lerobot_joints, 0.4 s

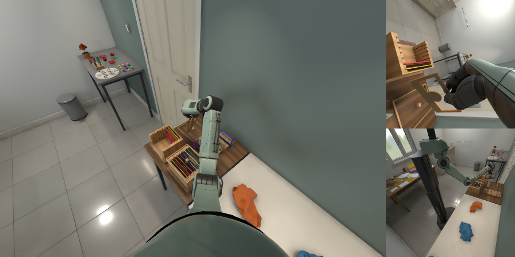R joints -9 34 89 33 -83 -75, 751 223 268, 50 3 -87, 10 99 10, 0, tips 19 47 148, 31 64 149, 8 64 150, -14 51 68. Torso joints 709. Base. Head 17 47. Camera 106 22 889, 65 20 -74, 29 -96 0
{"j1.pos": -9.3, "j2.pos": 34.4, "j3.pos": 88.6, "j4.pos": 32.9, "j5.pos": -83.2, "j6.pos": -75.4, "grip.pos": 0, "thumb_x.pos": 19.5, "thumb_y.pos": 46.8, "thumb_z.pos": 148.2, "index_x.pos": 30.8, "index_y.pos": 64.5, "index_z.pos": 149.4, "middle_x.pos": 8.0, "middle_y.pos": 63.8, "middle_z.pos": 150.0, "ring_x.pos": -13.6, "ring_y.pos": 50.7, "ring_z.pos": 67.9, "t1.pos": 709.3, "forward.pos": 0.0, "left.pos": 0.0, "turn_left.pos": 0.0, "pan.pos": 16.7, "tilt.pos": 47.4}

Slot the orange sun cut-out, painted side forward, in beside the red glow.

{"j1.pos": -10.3, "j2.pos": 45.1, "j3.pos": 67.9, "j4.pos": 49.7, "j5.pos": -96.2, "j6.pos": -105.4, "grip.pos": 0, "thumb_x.pos": 20.5, "thumb_y.pos": 58.7, "thumb_z.pos": 144.4, "index_x.pos": 29.4, "index_y.pos": 58.8, "index_z.pos": 147.5, "middle_x.pos": 7.3, "middle_y.pos": 58.2, "middle_z.pos": 146.8, "ring_x.pos": -13.6, "ring_y.pos": 50.8, "ring_z.pos": 67.8, "t1.pos": 709.3, "forward.pos": 0.0, "left.pos": 0.0, "turn_left.pos": 0.0, "pan.pos": 16.7, "tilt.pos": 47.4}
